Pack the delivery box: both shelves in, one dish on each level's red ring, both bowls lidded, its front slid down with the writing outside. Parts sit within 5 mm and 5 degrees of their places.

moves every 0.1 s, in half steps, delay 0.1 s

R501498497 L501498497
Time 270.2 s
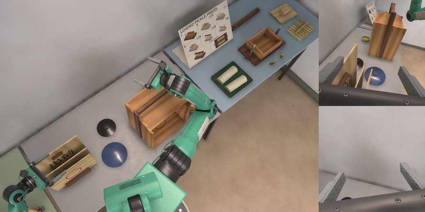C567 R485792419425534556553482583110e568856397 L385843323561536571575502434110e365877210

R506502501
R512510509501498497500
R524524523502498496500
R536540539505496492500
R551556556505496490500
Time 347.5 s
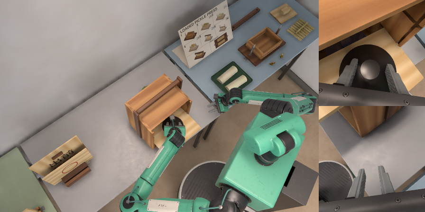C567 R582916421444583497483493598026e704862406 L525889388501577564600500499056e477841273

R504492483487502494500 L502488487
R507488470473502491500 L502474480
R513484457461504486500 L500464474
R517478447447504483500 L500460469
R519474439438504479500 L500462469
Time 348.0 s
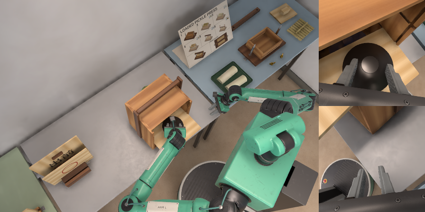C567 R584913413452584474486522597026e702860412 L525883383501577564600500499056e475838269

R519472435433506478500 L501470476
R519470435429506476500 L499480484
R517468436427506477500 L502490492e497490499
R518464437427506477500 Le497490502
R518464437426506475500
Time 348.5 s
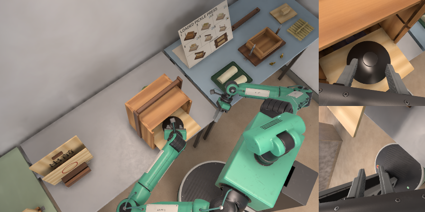C567 R589905396466561429502576564026e699861415 L525878380501577564600500499056e474835267

R516462438426506475500
R516462441427506477500
R517460443430506477500
R513462445433504478500
R512462448435502479497e495526461
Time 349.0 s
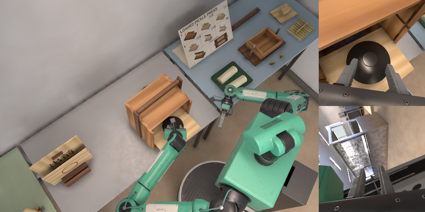C567 R593894381470508405526597500025e697867409 L525878380501577564600500499056e474835267

R508464455440498478500e489528467
R503464463441492477497e482528478
R495464473443482476500e467532492
R490464480442476475496
R486464485442472475500
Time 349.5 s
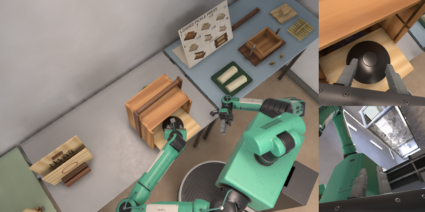C567 R593886374477467408546579460016e691874404 L525878380501577564600500499056e474835267

R485466488439470474496
R485464488437468473500
R484466489437468473497
R483466492438470472500
R482468494437470473500 L501498497
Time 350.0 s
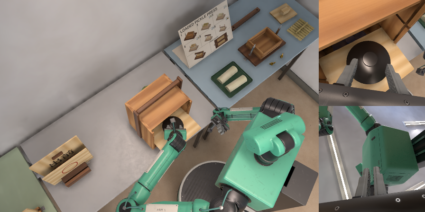C567 R588876371486422438578530445008e682882400 L525878380501577564600500499056e474835267

R482470494439470474500
R480472494439470474492
R477478493440472476500e493516458
R475486494442472479500e493516455
R471498494444474481500
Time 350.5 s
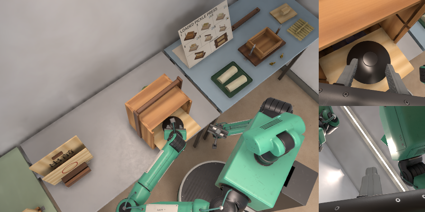C567 R582871370478404482592486464000e679887391 L525878379501577564600500499056e474835267

R468512494443476483500
R463526492441478484500
R461532494438478487500
R459538495435476486500
R456542494432474485500
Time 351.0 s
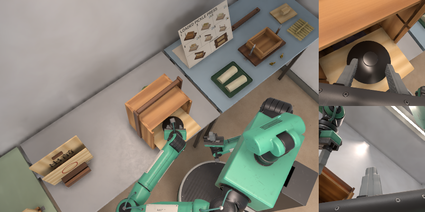C567 R573878369466409525593464496000e674891377 L525878379501577564600500499056e474835267

R458544493430474485500
R458544493427474484500
R457546491430474485500
R456548489430474485500
R457550487430474485500
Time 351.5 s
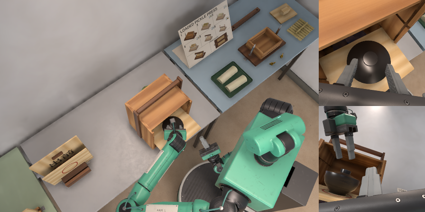C567 R559891367442450564582466547000e674892364 L525878379501577564600500499056e474835267

R457550484430474485500
R459548483432476485500
R461548482437478485500
R465544481445480487500
R469536484453482489500
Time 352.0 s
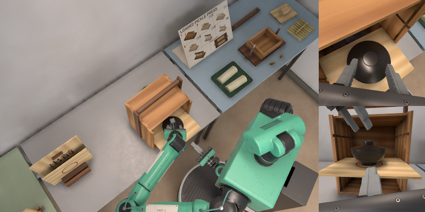C567 R548904363425496566566492575000e676890356 L525878379501577564600500499056e474835267

R478524488467488492500
R489514493481492495500
R497506495492496498500
hold
hold
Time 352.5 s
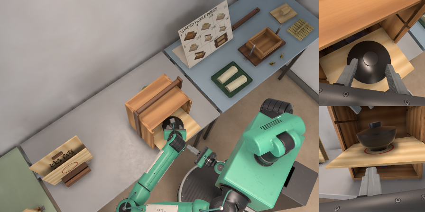C567 R546907361422507562562500579000e677889354 L525878379501577564600500499056e474835267

hold
hold
R501500502
R502500503 L503498501
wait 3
R501498502 L504498500
R499498506
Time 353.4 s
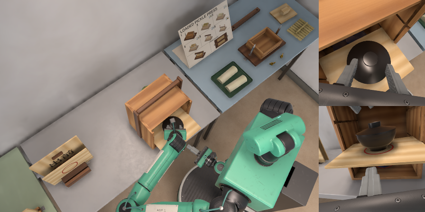C567 R546907362422507562562500579000e677889355 L525878379501577564600500499056e474835267

R495498510
R492498514
R489498516
R487498517
R487498517
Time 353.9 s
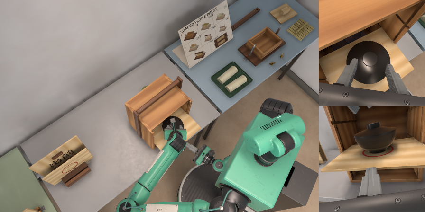C567 R543907366422507562562500578000e675890356 L525878380501577564600500499056e474835267

R487498517
R482498525
R475498532
R469498538
R467498542
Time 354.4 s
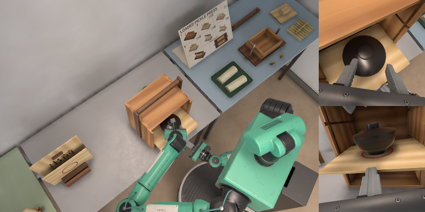C567 R536906373422507562562500579000e671892357 L526878379501577564600500499056e474835267

R463498546
R462498545
R462498545
R463498544
R467498542
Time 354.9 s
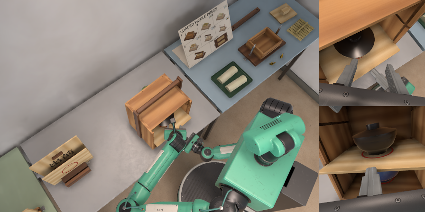C567 R526906385422507562562500579000e662895361 L525878379501577564600500499056e474835267

R471498537
R477498531
R482498525
R487498517
R493498511
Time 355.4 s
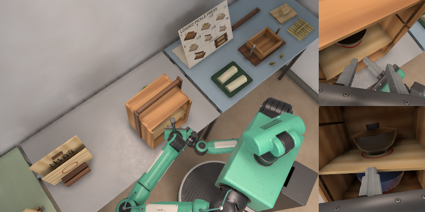C567 R521906391422507562562500579000e657897364 L525878379501577564600500499056e474835267

R497498507
R497498507
hold
hold
R507498496 L496498493496498500500
R519498481 L491496482489498502500
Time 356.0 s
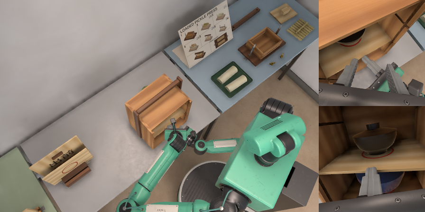C567 R521906391422507562562500579000e657897364 L525878379501577563600500500056e474835267

R536496464504502500500e528492492 L485494467483496503500
R553494453512504497500 L478494453477496505500
R565492453525506494500 L464492442473496505500
R569488463538510493500 L453492439469498507497
R565484476554514488500 L440494441467502508500e484442474
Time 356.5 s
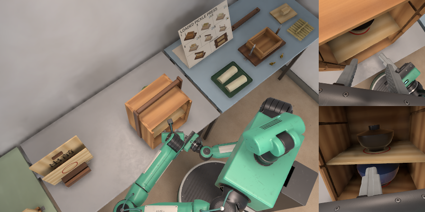C567 R532905382424501565564488576000e666894361 L518877368496587549600503502056e471825263

R564484486564518486500 L430496444467506508496
R565482488572520484500 L419496451471510511500
R565478488577520483500 L412498460474516511495
R564476486581520483500 L406500469477520512500
R564478486586522483500 L402502474477524512495
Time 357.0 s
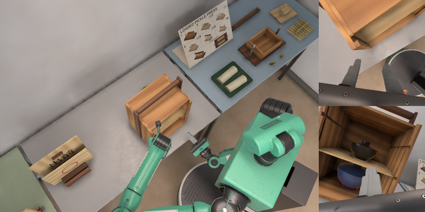C567 R549901378433469568569441541000e673892363 L497876356491596525599511491044e469814255

R563476485586524483500 L399504477480526513500
R562472483585524481500 L398502478480526513496
R561470481585522481500 L397502477480524513500
R561470481583522482500 L398500478480524513495e498476504
R563472480581520483500 L400502479478524514500e497478511
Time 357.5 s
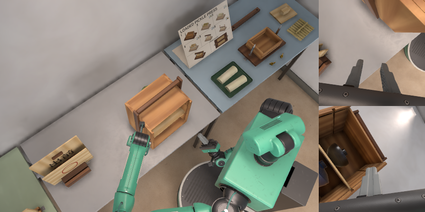C567 R566893373436434539556425465000e682888370 L467878349484598508592517464030e468808253

R561474481577520483500 L402502482478524514497e497482518
R561478484573518486500 L404506486476524515500e497486533
R554476493568516489500 L409504493473522517500
R535472516561512493500 L417508502468518520500
R512470542557506498500 L424512509464514522500
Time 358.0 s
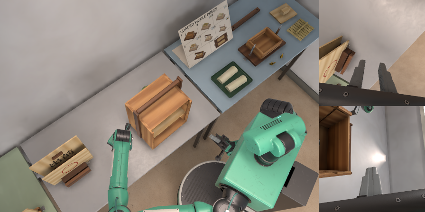C567 R580887371431427504539458418000e696878381 L443880346472595489580517443027e467804262

R488468568558498502500 L427516519462514526500
R471466586559494504500 L433516525458514528500
R463470593562492506500 L436516525458512528500
R462474594565490507510 L439514526458512528500
R459478593571488505509 L442512524458512528500
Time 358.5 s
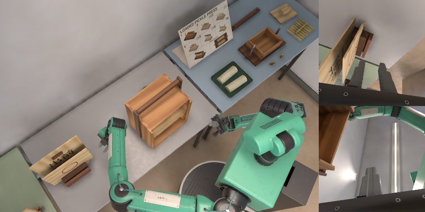C567 R574880390435433466543504410000e691872409 L425884350451579463570511430027e471806288

R459482593574488506508 L446510524462510526500
R457482594580488507500 L453510519469508522500
R455486595582488508518 L464508518475508517500
R454488594585486509500 L474506511482508513500
R455488595585486509526 L484504505487506510500
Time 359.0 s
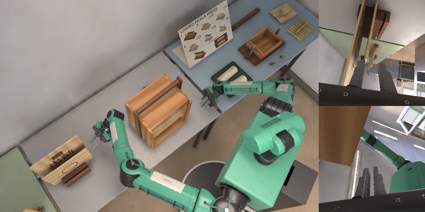C567 R561876418446475420550568446026e676859438 L412886356434554447563501422027e479813308

R453492599587488508500 L493500500
R452498602587488508509 L499500498
R449498604584488507500
R446498606581488506508
R447498601574490506500
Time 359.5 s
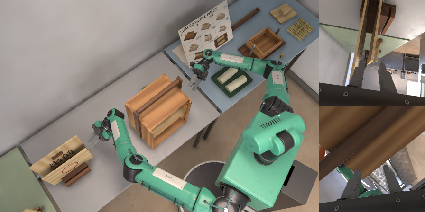C567 R549876443455531417547588508051e658847454 L411887357433551447562500421027e480814310

R451498589564490505509
R459500567547492504500
R469502545532496502500
R482502520517500501500
hold
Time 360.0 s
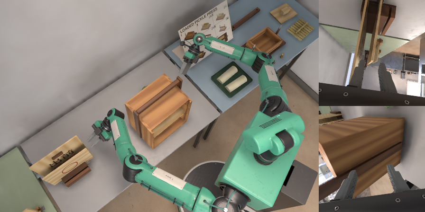C567 R538876463458564436541577549060e646843458 L411887357433551447562500421027e480814310

hold
hold
hold
hold
R499498494
R499498491 L501498494
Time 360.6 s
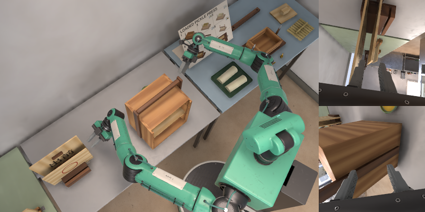C567 R538876463458564436541577549060e646843458 L411887357433551447562500421027e480814310

hold
hold
hold
L498500492
L494504490
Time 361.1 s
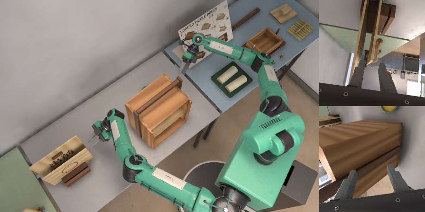C567 R538876462458564436541577549060e646843458 L411887357432551447562500421027e480814309

R501496497 L485510483
L479516478
L471522471
L467524469
L468524468
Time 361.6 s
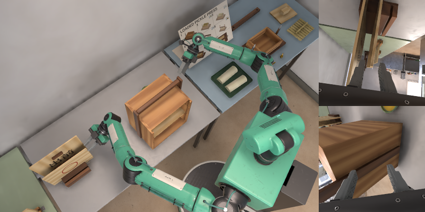C567 R538876462458564436541577549060e646843458 L403892351433551447562500422027e480818308

L472522470
L478516476
L484512482
L491506489
L496502493
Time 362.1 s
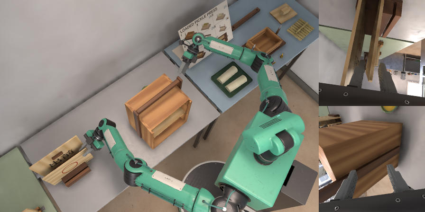C567 R538876462458564436541577549060e646843458 L399896346433551447562500422027e480822307

hold
hold
L502498496502500499473
hold
L501496497500500500500
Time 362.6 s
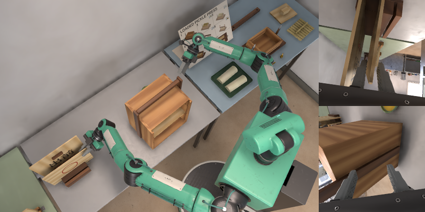C567 R538876462458564436541577549060e646843458 L398896346433552447562500421006e480822307

hold
hold
hold
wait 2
L503496493
hold
